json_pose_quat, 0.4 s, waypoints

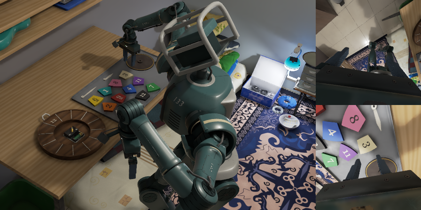R 165 -687 89, 0 -1 -100, 56 -83 1, 46. L 329 259 387, 0 0 -100, 0 -100 0, 110. Base. Camera 495 1154 1412, -20 -73 -65, -98 21 6
{"right": {"position": [0.165, -0.687, 0.089], "rotation": [0.005, 0.956, 0.295, -0.003], "gripper": 0.046}, "left": {"position": [0.329, 0.259, 0.387], "rotation": [0.000, 1.000, 0.000, 0.000], "gripper": 0.110}, "base": [0.000, 0.000, 0.000]}

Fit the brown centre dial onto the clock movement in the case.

{"right": {"position": [0.097, -0.773, 0.080], "rotation": [0.001, 0.900, 0.437, -0.005], "gripper": 0.041}}
